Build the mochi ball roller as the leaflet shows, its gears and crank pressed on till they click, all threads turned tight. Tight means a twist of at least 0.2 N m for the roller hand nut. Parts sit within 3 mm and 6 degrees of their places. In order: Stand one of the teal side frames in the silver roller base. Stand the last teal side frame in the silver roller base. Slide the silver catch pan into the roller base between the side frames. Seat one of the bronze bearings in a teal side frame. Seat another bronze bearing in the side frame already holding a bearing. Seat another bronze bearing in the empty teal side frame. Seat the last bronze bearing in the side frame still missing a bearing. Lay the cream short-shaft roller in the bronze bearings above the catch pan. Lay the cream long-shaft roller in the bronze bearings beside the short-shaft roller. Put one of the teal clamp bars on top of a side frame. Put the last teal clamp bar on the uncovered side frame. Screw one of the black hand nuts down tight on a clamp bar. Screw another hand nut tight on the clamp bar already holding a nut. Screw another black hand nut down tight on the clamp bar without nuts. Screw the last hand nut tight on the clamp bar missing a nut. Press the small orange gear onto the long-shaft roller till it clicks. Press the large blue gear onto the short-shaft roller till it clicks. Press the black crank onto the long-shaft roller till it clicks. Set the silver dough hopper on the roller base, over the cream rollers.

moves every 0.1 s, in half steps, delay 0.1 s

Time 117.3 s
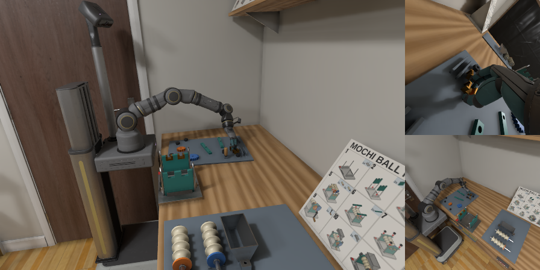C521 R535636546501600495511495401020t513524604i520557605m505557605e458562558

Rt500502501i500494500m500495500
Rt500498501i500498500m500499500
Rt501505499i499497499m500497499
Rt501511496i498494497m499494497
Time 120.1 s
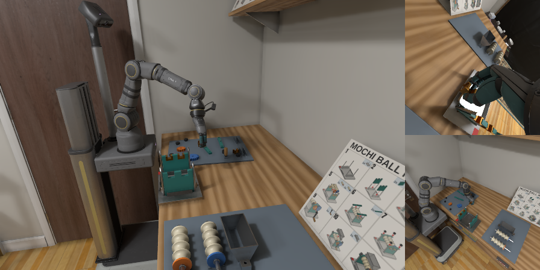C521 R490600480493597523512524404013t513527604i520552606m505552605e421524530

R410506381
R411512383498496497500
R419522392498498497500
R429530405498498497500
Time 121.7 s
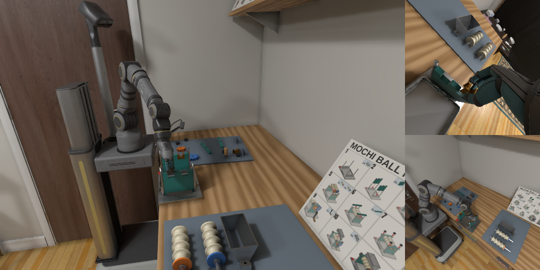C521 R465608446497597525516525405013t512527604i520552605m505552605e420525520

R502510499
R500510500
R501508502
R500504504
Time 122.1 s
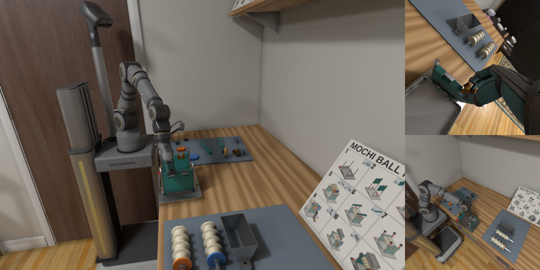C521 R465610447498597526517526405013t512527604i520552605m505553605e420526519

R500500504
R500500504497500499500
R499500505485500497500
R500502507472502495500
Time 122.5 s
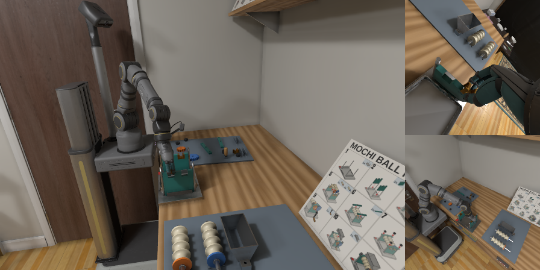C521 R465610447498597523517523404013t512527604i520552605m505553605e419525520

R498502508465500495500
R498504508464500493500
R501504506472500495500
R505504504482500497500
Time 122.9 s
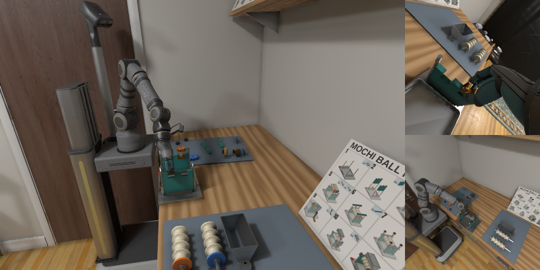C521 R464611448502600502517502401013t512527604i520552605m505553605e417523527

R505504501
R503504501
hold
R498504501
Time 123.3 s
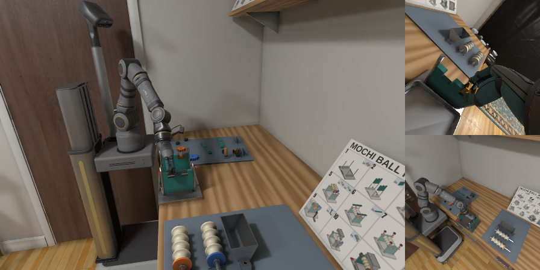C521 R465612448503600498517498401013t512527604i520552605m505553605e417523527

R500506500
R500510500e500502493
R503512501
R502512499
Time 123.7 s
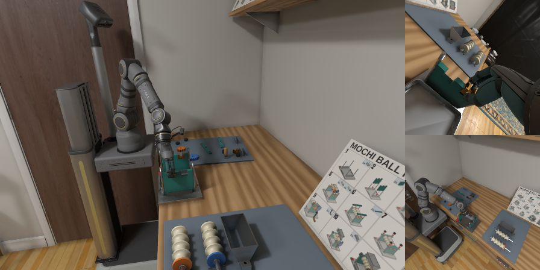C521 R464613448502600499517498401013t512527604i520552605m505553605e418523526

R503512501
R500512500
hold
R500504500
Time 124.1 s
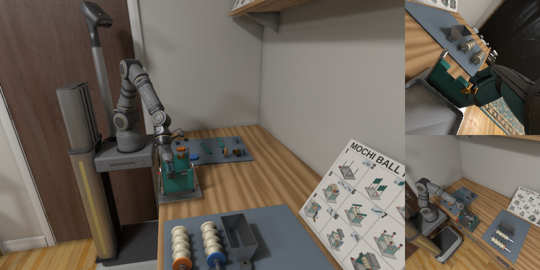C521 R464615448502600498517498401013t512527604i520552605m505553605e419524526

hold
hold
Rt501508498i499496499m500497499
Rt500499500i500500501m500499500
Ri500501500m500501500
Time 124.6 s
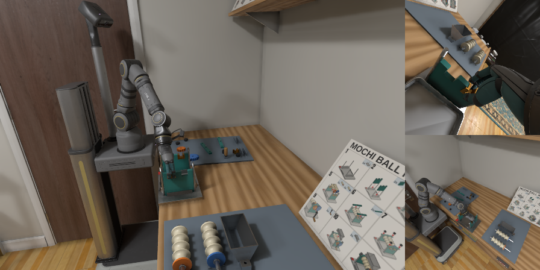C521 R464615448502600498517498401014t512527604i520553605m505553605e419524526

Rt500499500i500501500m500502500
Rt500499500i500502499m500502500
Rt500497500i500503500m500503500
Rt500497500i500503500
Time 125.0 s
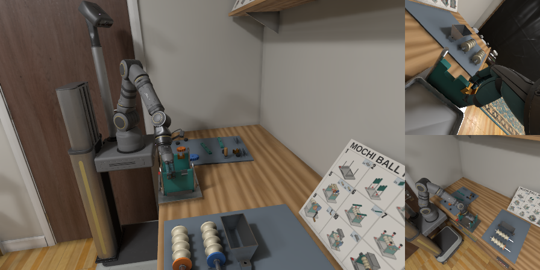C521 R464616448502600499517498401019t512524604i520555605m505556605e419524526

Ri500503500
Rm500501500
Rt501499500
hold
hold
Rt500499501
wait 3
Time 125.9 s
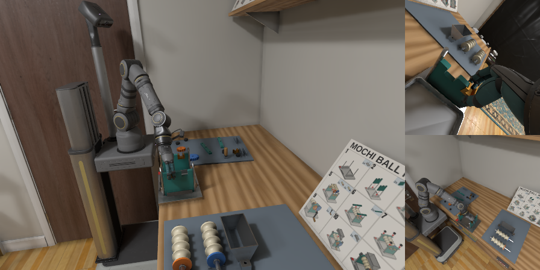C521 R464615448502600498517498401025t512521605i520558605m505558605e419524526

hold
R503500501
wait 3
R501484502
R505466504500498500500
R515450519499496498500
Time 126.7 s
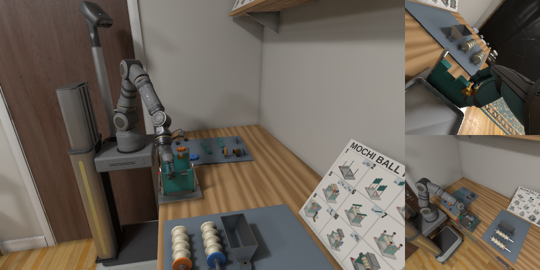C521 R465614448502600498517498401025t512521605i520558605m505558605e418523527

R533444537497490499500
R557452567498488501500
R578464587498486501500
R591478602498488501500
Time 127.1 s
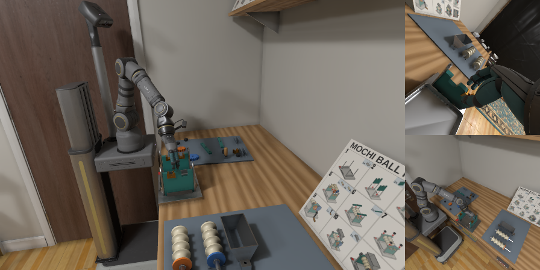C521 R472605456503600497522497403025t512521605i520558605m505558605e412521531

R594488607497488499500
R593498610497488499500
R593504610497488499500
R592512608498490501500
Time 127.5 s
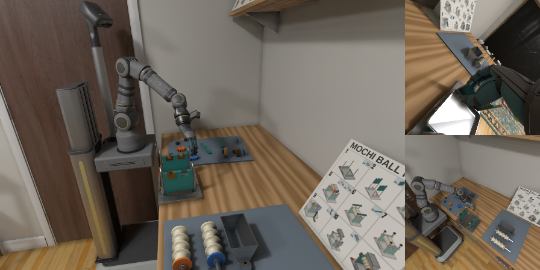C521 R489603475503600496530495405025t512521605i520558605m505558605e416522534

R592516608498490501500
R591520609497490499500
R590524608499490498500
R587528607499492498500
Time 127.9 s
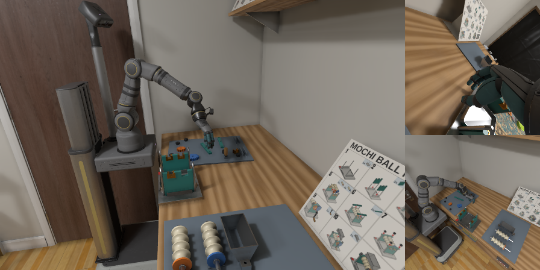C521 R506606495503600494536493407025t512521605i520558605m505558605e426525538

R586532605499492498500
R582536603497490499500
R579538600497490499500
R576544599497490499500
